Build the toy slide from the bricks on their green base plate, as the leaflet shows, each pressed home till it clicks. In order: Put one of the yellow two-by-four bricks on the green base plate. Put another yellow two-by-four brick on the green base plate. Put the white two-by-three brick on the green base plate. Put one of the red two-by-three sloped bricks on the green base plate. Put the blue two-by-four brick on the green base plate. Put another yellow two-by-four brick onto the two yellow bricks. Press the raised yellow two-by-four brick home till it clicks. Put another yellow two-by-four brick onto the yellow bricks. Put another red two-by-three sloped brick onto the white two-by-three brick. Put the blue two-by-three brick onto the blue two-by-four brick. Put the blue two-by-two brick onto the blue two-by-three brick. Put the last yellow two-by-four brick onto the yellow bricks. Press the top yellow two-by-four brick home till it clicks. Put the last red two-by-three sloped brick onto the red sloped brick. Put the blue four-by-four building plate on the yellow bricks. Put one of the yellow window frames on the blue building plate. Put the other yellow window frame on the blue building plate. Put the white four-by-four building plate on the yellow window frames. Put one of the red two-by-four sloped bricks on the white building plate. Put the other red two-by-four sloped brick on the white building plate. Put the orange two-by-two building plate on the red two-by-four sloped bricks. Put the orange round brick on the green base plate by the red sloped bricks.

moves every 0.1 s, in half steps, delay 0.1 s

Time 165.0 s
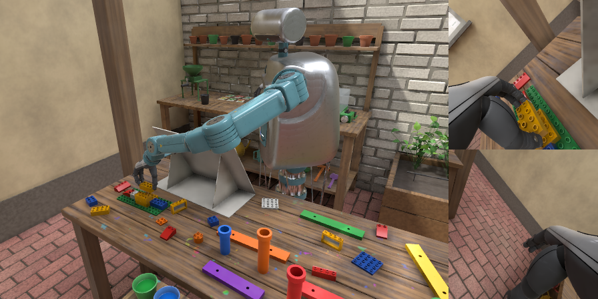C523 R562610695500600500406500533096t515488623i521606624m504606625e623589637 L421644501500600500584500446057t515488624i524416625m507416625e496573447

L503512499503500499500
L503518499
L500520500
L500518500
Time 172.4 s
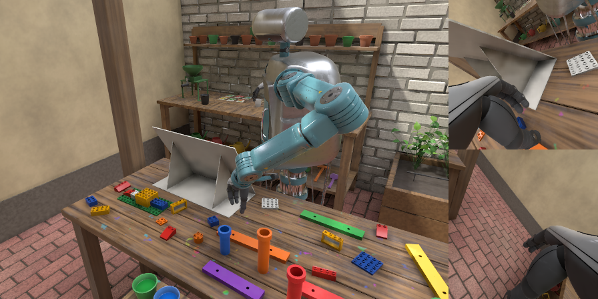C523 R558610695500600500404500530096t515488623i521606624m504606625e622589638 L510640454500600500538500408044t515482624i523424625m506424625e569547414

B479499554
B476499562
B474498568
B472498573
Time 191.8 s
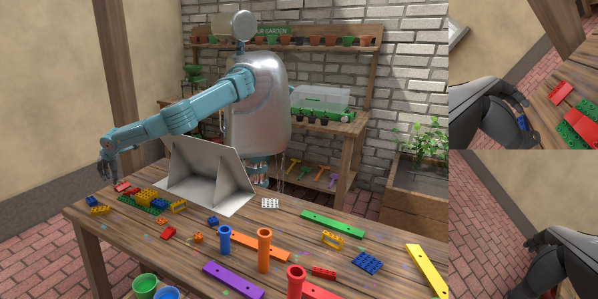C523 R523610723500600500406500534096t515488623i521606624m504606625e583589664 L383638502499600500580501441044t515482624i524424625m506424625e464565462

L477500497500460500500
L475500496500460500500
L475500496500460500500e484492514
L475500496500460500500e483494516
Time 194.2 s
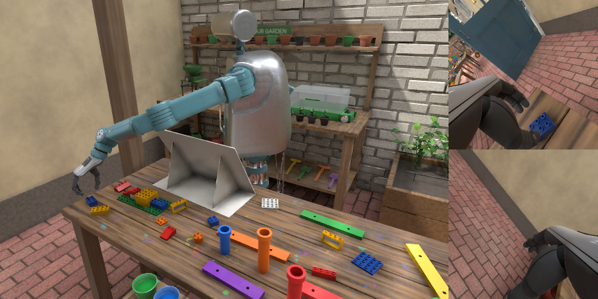C523 R523610723500600500406500534096t515488623i521606624m504606625e583589664 L362647499499600500575500566044t515482624i524424625m506424625e445572491

L499536497499500497500
L498544499
L500542500
L500534500
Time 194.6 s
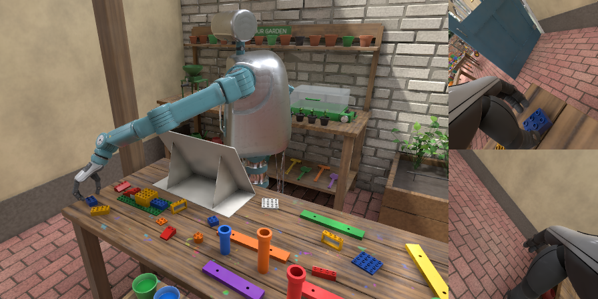C523 R523610723500600500406500534096t515488623i521606624m504606625e583589664 L362654499501600500575499566044t515482624i524424625m506424625e445575495

L500526500
L500512500
hold
L500500500
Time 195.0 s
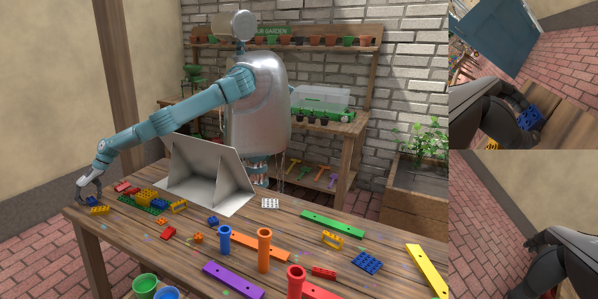C523 R523610723500600500406500534096t515488623i521606624m504606625e583589664 L362658499501600500575500566044t515482624i524424625m506424625e445579499

Lt501498500i500503500m500503500
Lt501495500i500505500m500505500
Lm500505500
Lt500496500i500505500m500505500
Lt500497500i500505500m500505500
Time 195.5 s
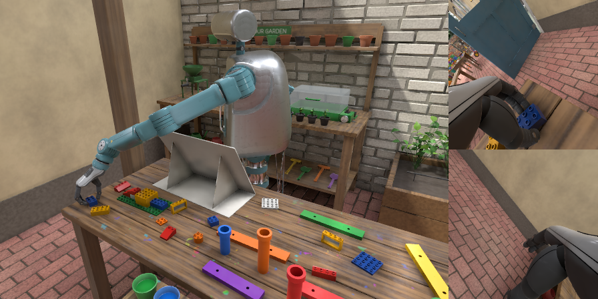C523 R523610723500600500406500534096t515488623i521606624m504606625e583589664 L362659499501600500575500566036t515479624i524428625m506428625e445579499

Lt500497500i500505500m500505500
Lt500497500i500505500m500505500
Lt500501500i500501500m500501500
Lt501486497i499506498m500506497
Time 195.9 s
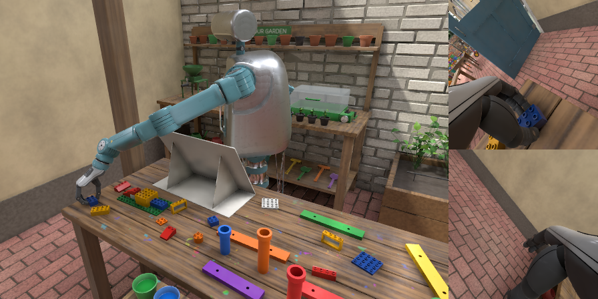C523 R523610723500600500406500534096t515488623i521606624m504606625e583589664 L362658499501600500575500566029t515477624i524433625m506433626e445579499

Lt503471491i498512496m499513494
L500498500500502500500t504461484i498518494m499517492
L500480500500508500500
L500462500500518500500t504463484i498519493m499519492
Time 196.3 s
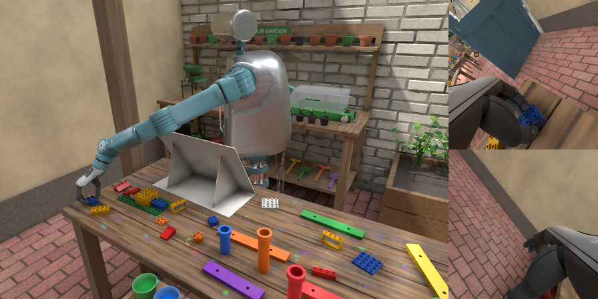C523 R523610723500600500406500534096t515488623i521606624m504606625e583589664 L362658499501600500575500566026t516474624i523434625m506434625e445579498

L504456497500528500500
L508458497500536500500e512464437
L512462499500538500500
L516464499500538500500
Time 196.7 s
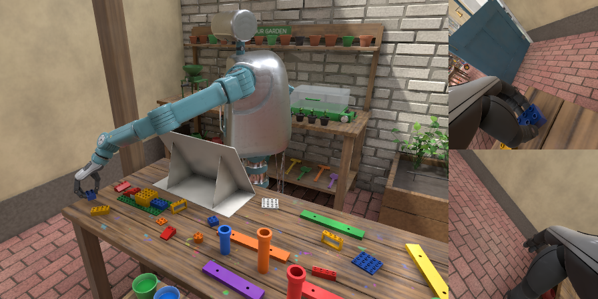C523 R523610723500600500406500534096t515488623i521606624m504606625e583589664 L363650498500600499586500551025t516474624i524434625m506434625e447573487

L521466497501540498500
L525468495501540498500
L527472496502540501500
L531478496502540501500
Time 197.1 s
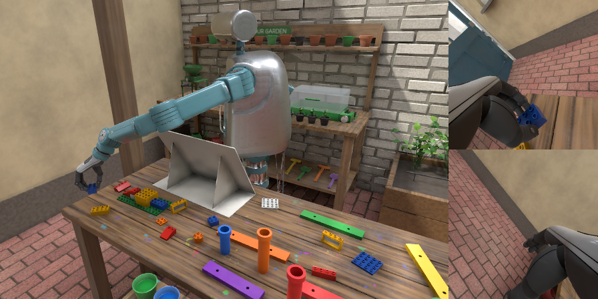C523 R523610723500600500406500534096t515488623i521606624m504606625e583589664 L367643498500600499597500524025t516474624i524434625m506434625e452567475

L534480495501540498500
L536482496501538498500
L536486496500538500500e529478465
L538490495500540500500
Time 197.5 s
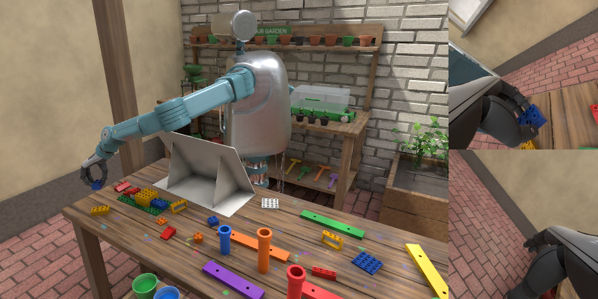C523 R523610723500600500406500534096t515488623i521606624m504606625e583589664 L374638497500600499600500496025t516474624i524434625m506434625e459564466

L538490495501540498500
L538492495501540498500
L538494495500540500500
L539496493500540500500
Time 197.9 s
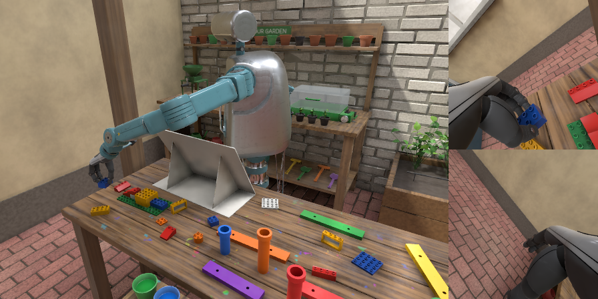C523 R523610723500600500406500534096t515488623i521606624m504606625e583589664 L382636496500600500595500468025t516474624i524434625m506434625e465560460

L539496493500540500500
L538498495500540500500
L540498496500540500500
L540500496501540498500
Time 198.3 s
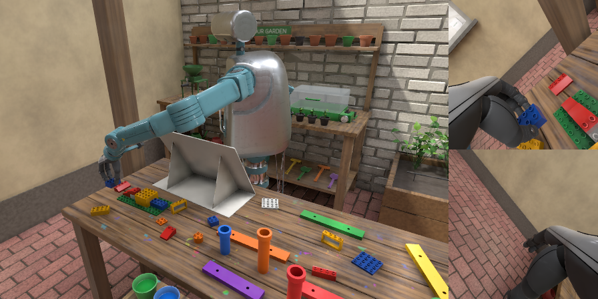C523 R523610723500600500406500534096t515488623i521606624m504606625e583589664 L390636495499600500582500442025t516474624i524434625m506434625e471561456

L538500495500540500500
L538500495500540500500
L539500493498540499500
L539500493498540499500
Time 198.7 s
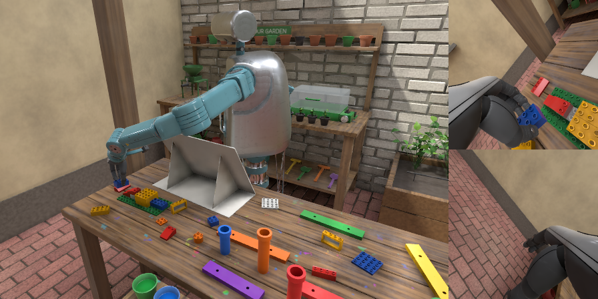C523 R523610723500600500406500534096t515488623i521606624m504606625e583589664 L398635494499600500562500421025t516474624i524434625m506434625e475562453

L539500493500540500500t503463484i497520493
L540502496501540498500
L538502495501540498500
L538500495500540500500e501494498
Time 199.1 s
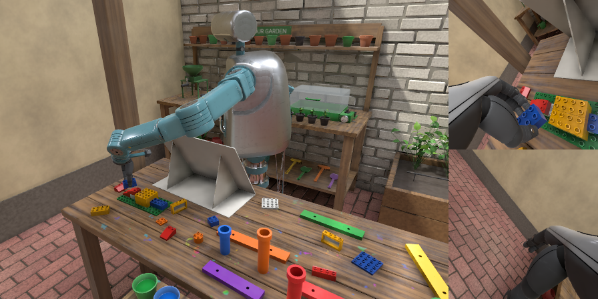C523 R523610723500600500406500534096t515488623i521606624m504606625e583589664 L407635493499600500537500407025t515474624i524434625m506434625e477563452

L539500493500540500500
L538500495500540500500
L539500493498538499500
L540500496498538499500
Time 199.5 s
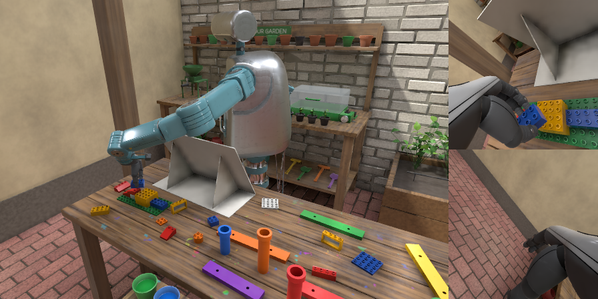C523 R523610723500600500406500534096t515488623i521606624m504606625e583589664 L415636492499600500508500400025t515474624i524434625m506434625e478562452

L540502496500540500500
L538504495501540498500
L538506495501540498500
L536510496500540500500
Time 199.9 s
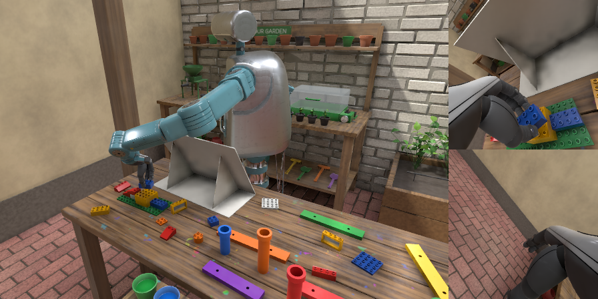C523 R523610723500600500406500534096t515488623i521606624m504606625e583589664 L423636491499600500480500402025t515474624i524434625m506434625e479562451

L531520496500540500500
L524528497498536499500
L514532498498528499500
L504532500500518500500
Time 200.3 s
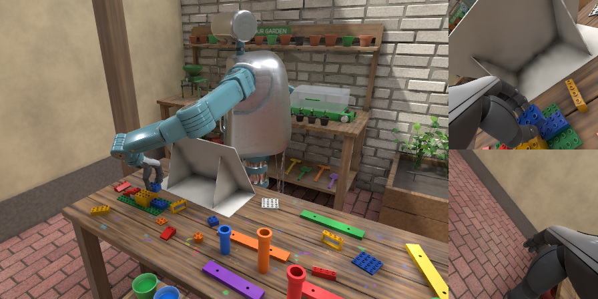C523 R523610723500600500406500534096t515488623i521606624m504606625e583589664 L430640490499600500453500412025t515474624i524434625m506434625e477564452

L500524500
L500514500500502500500
hold
hold
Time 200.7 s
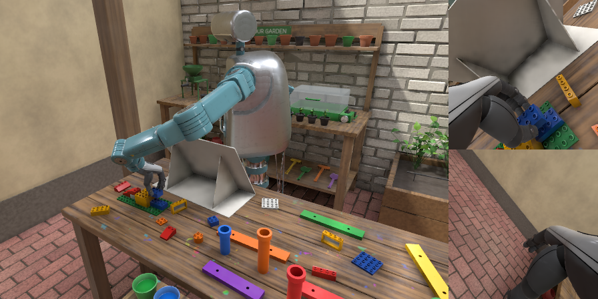C523 R523610723500600500406500534096t515488623i521606624m504606625e583589664 L431645490499600500446500416025t515474624i524434625m506434625e475566454

hold
L500502500499502497500
L502504501
L502512501
L502518501e496502504
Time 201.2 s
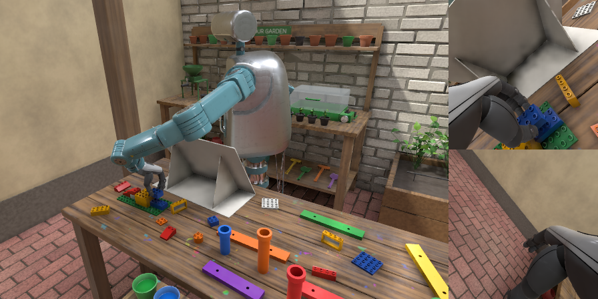C523 R523610723500600500406500534096t515488623i521606624m504606625e583589664 L431645490500600500445500416025t515474624i524434625m506434625e474567455

L500520500e493502505
L497516501
L497514501
L499510502
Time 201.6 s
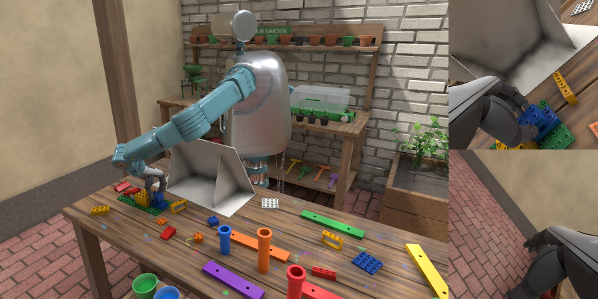C523 R523610723500600500406500534096t515488623i521606624m504606625e583589664 L431649490501600500445500416025t515474624i524434625m506434625e473567456

L500510500
L500508500
L499506502
hold
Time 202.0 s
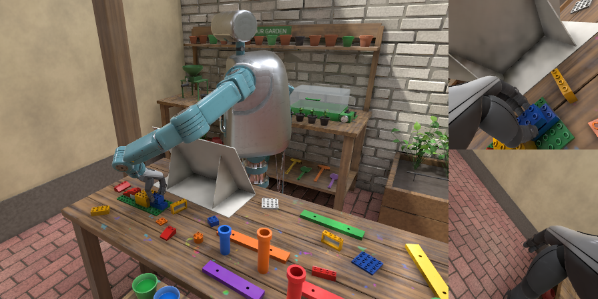C523 R523610723500600500406500534096t515488623i521606624m504606625e583589664 L431651490500600500445500416025t515474624i524434625m506434625e473568456

hold
L503502499
L502502496
L499502497
L499508497
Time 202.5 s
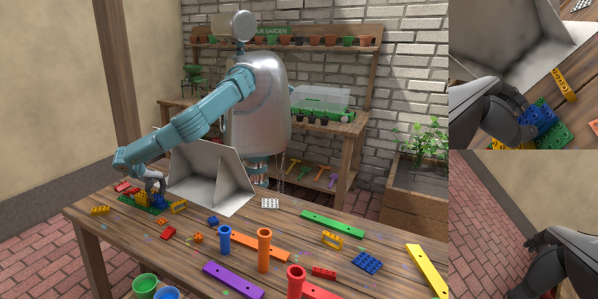C523 R523610723500600500406500534096t515488623i521606624m504606625e583589664 L431651490500600500445500416025t515474624i524434625m506434625e473569456

L500514500
L500520500
L498526499
L499522497
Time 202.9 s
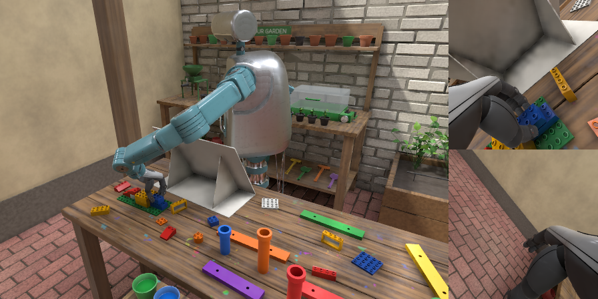C523 R523610723500600500406500534096t515488623i521606624m504606625e583589664 L431652490500600500445500416025t515474624i524434625m506434625e472569457

hold
hold
L499524497501500503500
R496500498 L499526497503500504500
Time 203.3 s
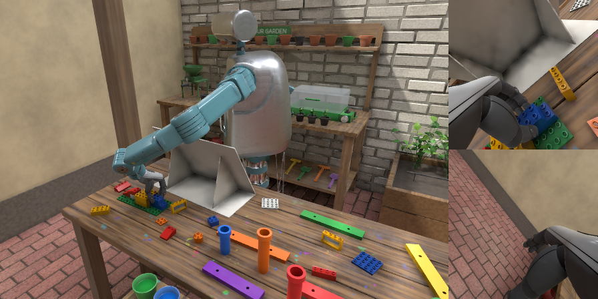C523 R523610724500600500406500534096t515488623i521606624m504606625e583589664 L431653490500600500445500416025t515474624i524434625m506434625e472570457

L499526497500500500500
L500524500497500496500
L500524500496500496500
L498524499496500496500
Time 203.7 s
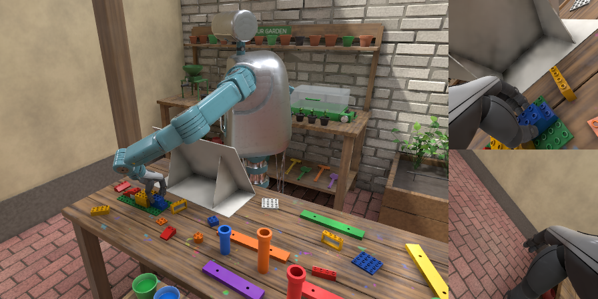C523 R523610724500600500406500534096t515488623i521606624m504606625e583589664 L431653490500600500445500416025t515474624i524434625m506434625e472570457

L498520499498500499500
L499516497501500503500
L499512497
L499508497
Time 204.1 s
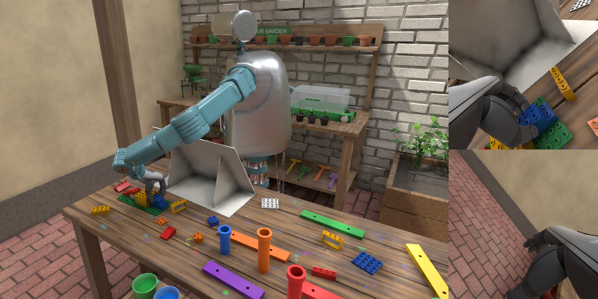C523 R523610723500600500406500534096t515488623i521606624m504606625e583589664 L431653490500600500445500416025t515474624i524434625m506434625e472570457

L498504499
L498502499t503471490i498514496m500514495
L498502499t501490498i499505499m500505499
Lt500501500i500499500m499500500
Lt500501500m499499500
Lt500501500i500498500m500498500
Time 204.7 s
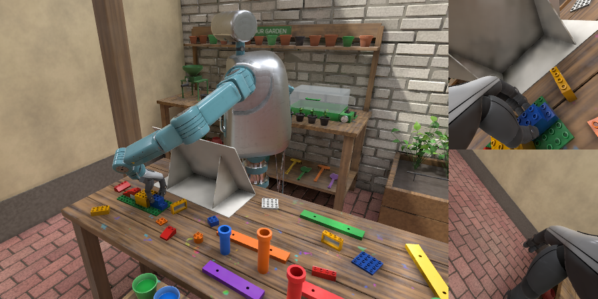C523 R523610723500600500406500534096t515488623i521606624m504606625e583589664 L431652490500600500445500416028t515476624i524433625m506433625e472569457

Lt500501500i500498500
Lt500506500i500494500m500495500
Lt500505500i500494500m500493500
Lt500503500i500496500m500495500
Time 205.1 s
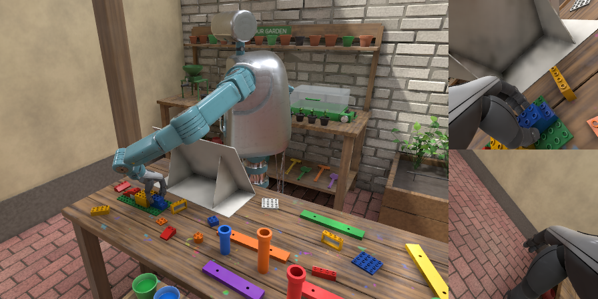C523 R523610723500600500406500534096t515488623i521606624m504606625e583589664 L431653490500600500445500416036t515480624i524428625m506429625e472569457

Li500499500m500499500
L500494500t500499500
L500470500500498500500
L504446497500492500500
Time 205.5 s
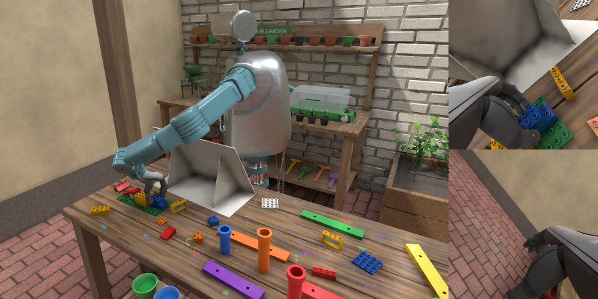C523 R523610723500600500406500534096t515488623i521606624m504606625e583589664 L431652490500600500445500416040t515481624i524426625m506426625e473569457

L524436488500480500500
L546442476500468500500t500502500i500498500m500497500
L565462468501462498500
L575482462503460499500
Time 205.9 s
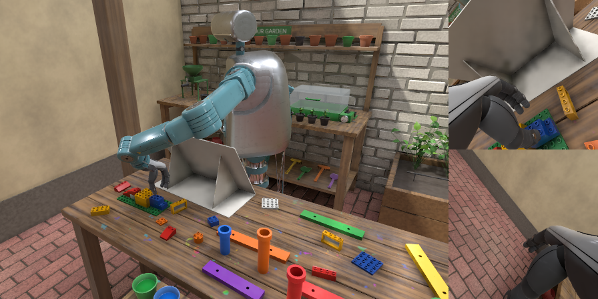C523 R523610723500600500406500534096t515488623i521606624m504606625e583589664 L437639486500600499460499408041t515481624i524425625m506425625e482563450

L581494460502462501500
L582498458500462500500
L581500460501462498500
L581502460501462498500e595460494
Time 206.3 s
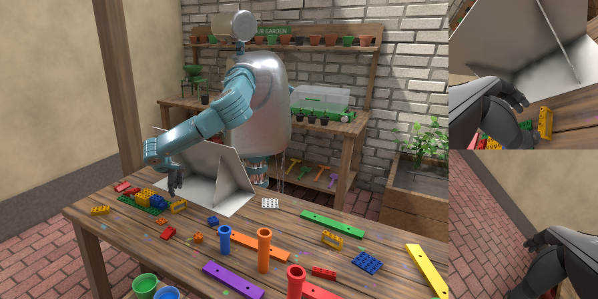C523 R523610723500600500406500534096t515488623i521606624m504606625e583589664 L454638478500600500488500401044t515482624i524424625m506424625e503554443

L581502460500462500500e591462501
L581500460500462500500
R500500500 L582500458500462500500
L579504459500462500500
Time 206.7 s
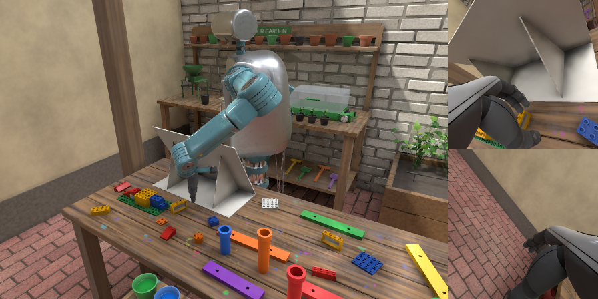C523 R523610723500600500406500534096t515488623i521606624m504606625e583589664 L471638470500600500516500401044t515482624i524424625m506424625e522545443

L573516463500462500500
L562528471500466500500
L539536481501476498500
L515536492501488498500
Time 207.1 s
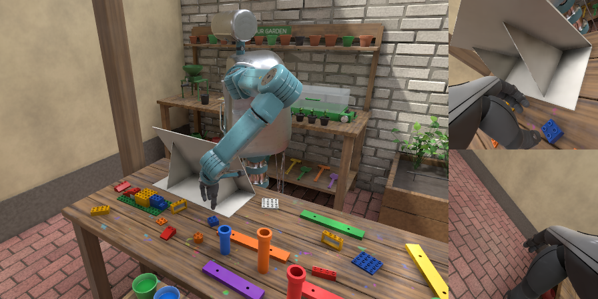C523 R523610723500600500406500534096t515488623i521606624m504606625e583589664 L485642463500600500540500409044t515482624i524424625m506424625e536540447

L502526496498494499500
L500514500
L500506500
hold
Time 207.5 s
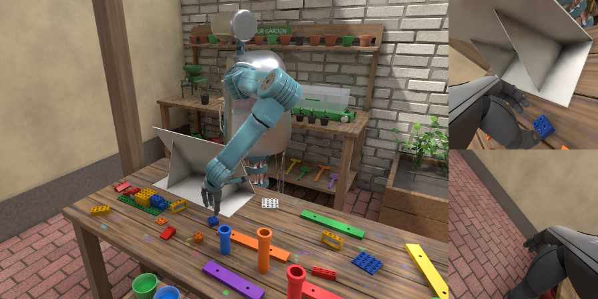C523 R523610723500600500406500534096t515488623i521606624m504606625e583589664 L486647462500600500544500410044t515482624i524424625m506424625e536543447

hold
hold
L500516500502500501500
L500534500
L500544500
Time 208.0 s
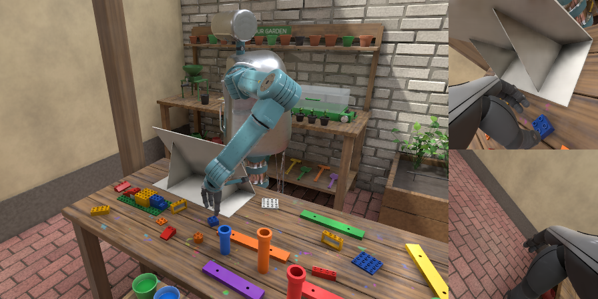C523 R523610723500600500406500534096t515488623i521606624m504606625e583589664 L486648462500600500544500410044t515482624i524424625m506424625e535544446

L500542500
L500534500
L500524500
L501514498
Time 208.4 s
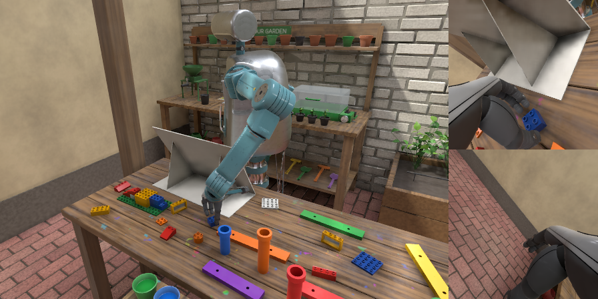C523 R523610723500600500406500534096t515488623i521606624m504606625e583589664 L486657462500600501544501410044t515482624i524424625m506424625e532549445

hold
L500500500
Lt500497500i500503500m500503500
Lt500495500i500505500m500505500
Lm500505500
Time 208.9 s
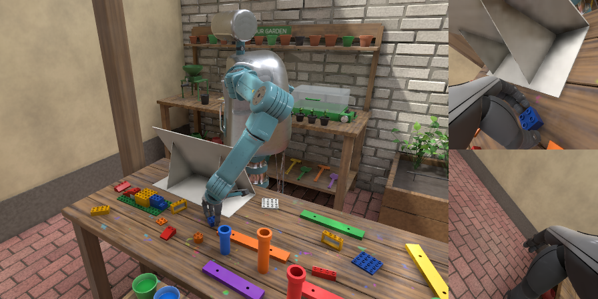C523 R523610723500600500406500534096t515488623i521606624m504606625e583589664 L486658462500600500544500410043t515482624i524424625m506424625e531551445

Lt500496500i500505500m500505500
Lt500497500i500505500m500505500
Lt500497500i500505500m501505500
Lt500497500i500505500m501505500
